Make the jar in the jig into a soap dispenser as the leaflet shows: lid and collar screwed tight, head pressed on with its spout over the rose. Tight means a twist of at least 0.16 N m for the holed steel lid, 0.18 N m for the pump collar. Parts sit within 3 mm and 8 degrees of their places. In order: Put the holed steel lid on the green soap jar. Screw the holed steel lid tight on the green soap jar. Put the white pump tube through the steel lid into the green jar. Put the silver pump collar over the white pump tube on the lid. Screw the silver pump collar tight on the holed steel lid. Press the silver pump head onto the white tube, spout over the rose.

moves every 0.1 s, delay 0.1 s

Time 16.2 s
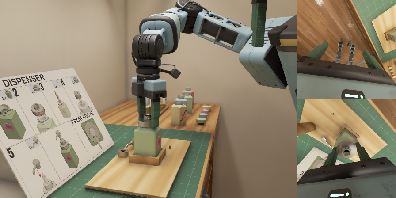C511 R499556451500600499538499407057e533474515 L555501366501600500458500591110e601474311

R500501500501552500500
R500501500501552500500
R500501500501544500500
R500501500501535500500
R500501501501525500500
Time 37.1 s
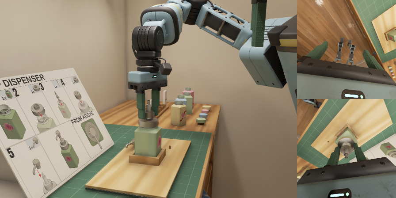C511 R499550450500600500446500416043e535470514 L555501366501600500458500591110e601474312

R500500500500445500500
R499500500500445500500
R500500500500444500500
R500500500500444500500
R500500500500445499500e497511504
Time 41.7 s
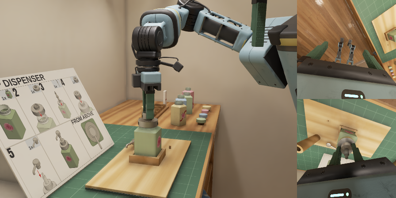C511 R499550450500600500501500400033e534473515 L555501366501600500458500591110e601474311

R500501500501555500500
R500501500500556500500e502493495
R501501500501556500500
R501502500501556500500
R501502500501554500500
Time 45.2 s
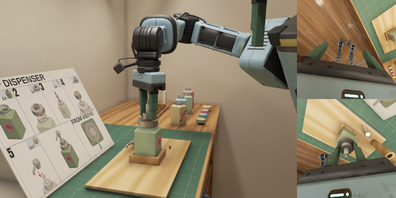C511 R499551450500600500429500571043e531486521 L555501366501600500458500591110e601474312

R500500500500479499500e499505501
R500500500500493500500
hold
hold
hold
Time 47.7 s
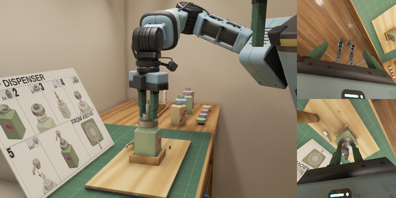C511 R499551450500600500567500426032e533477518 L555501366501600500458500591110e601474312

R500501500501518500500
R500501499500520500500
R501501500500534500500
R501501500500548500500
R501502499501554500500
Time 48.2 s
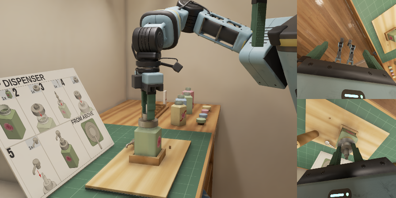C511 R499551451500600500505500400032e534474516 L555501366501600500458500591110e601474312

R500502499501553500500e501493495
R500502500500545500500
R500502500500536500500
R501502500501526500500
R501502499501518500500
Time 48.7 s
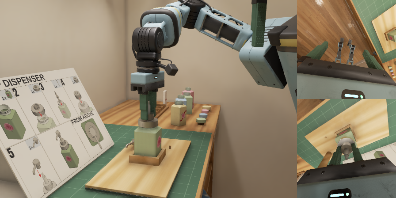C511 R499551450500600500443500418032e535471514 L555501366501600500458500591110e601474312

R501502500500514500500
R501502500500513499500
R500502500500513499500
R501502499501514499500
R501502499501514500500
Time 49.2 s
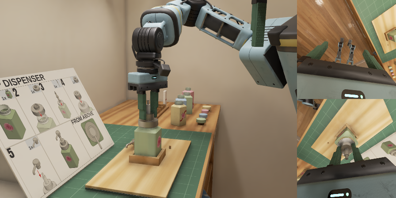C511 R499551450500600500423500436032e535469513 L555501366501600500458500591110e601474312

R501502500500513500500
R500500500500498500500
hold
hold
hold
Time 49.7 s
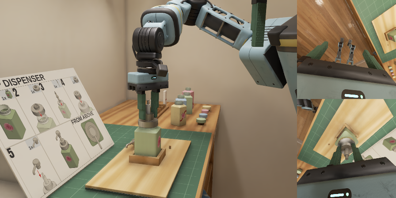C511 R499551450499600500421499439032e535469513 L555501366501600500458500591110e601474312

hold
R500500500500500500514
hold
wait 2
R500499500
R500493500
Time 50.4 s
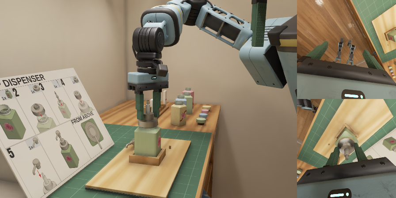C511 R499551450499600500421499439046e535469513 L555501366501600500458500591110e601474312

R500485500500499499500
R498476503500496499500
R497470506501492499493
R495477511500486500500
R494492516500479500500
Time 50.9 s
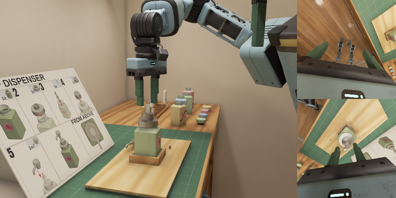C511 R498539453500600500429500429039e538467516 L555501366501600500458500591110e601474312

R491510523500471499500
R489524528500464499500
R488533531500460500500
R489536531500458500500
R491537527500458500500
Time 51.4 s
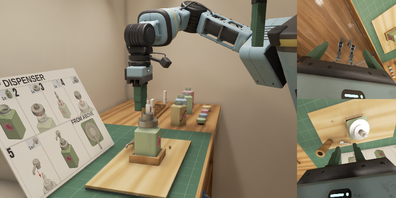C511 R492554469501600500496500400039e538478526 L555501366501600500458500591110e601474312

R492538521499459500500
R495534514500465500500
R497529508500472500500
R499521503500480500500
R500513501500488500500
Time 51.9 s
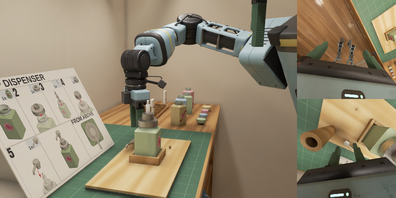C511 R489569475501600500546500411039e537487529 L555501366501600500458500591110e601474312

R500506500500494500500
hold
hold
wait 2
R499505499
R498511499e497507499
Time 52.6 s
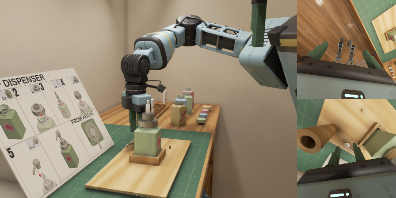C511 R489570475501600500551500414039e536487528 L555501366501600500458500591110e601474312

R498517500e496508498
R499520500
R499516500
R500511500
R500506500
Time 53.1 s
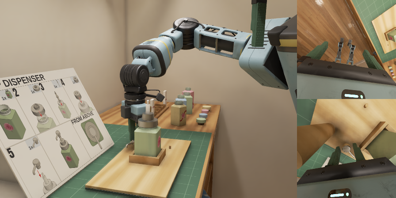C511 R488579474501600501551500414039e534491527 L555501366501600500458500591110e601474312

hold
hold
R500499500500500501473
hold
hold
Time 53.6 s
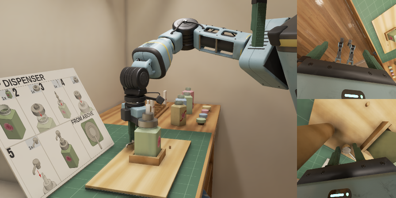C511 R488580474500600501551501414039e534491527 L555501366501600500458500591110e601474312

hold
hold
hold
hold
hold
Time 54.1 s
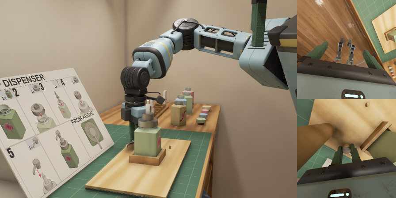C511 R489580474500600500551500414025e534491527 L555501366501600500458500591110e601474312

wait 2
R500495500500495500500
R500487500500489500500
R500475500499480499500
R500464500500472499500
R499455500500464500500
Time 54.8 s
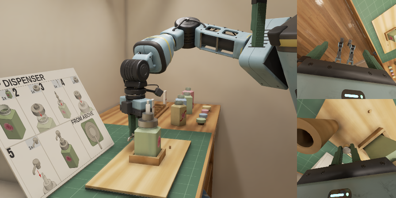C511 R489570475500600500573500432025e537488529 L555501366501600500458500591110e601474312

R500450498500459500500
R502450494500457499500
R504453487500456499500
R508459478500456500500e498487491
R511464470500456500500e495487486
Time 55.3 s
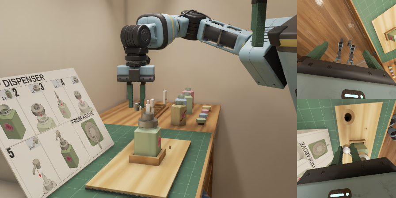C511 R491544469500600500600500505025e539481529 L555501366501600500458500591110e601474312

R513470465500457499500
R514475463500459499500
R512482468499464500500
R509490476499470500500
R506498486499479500500
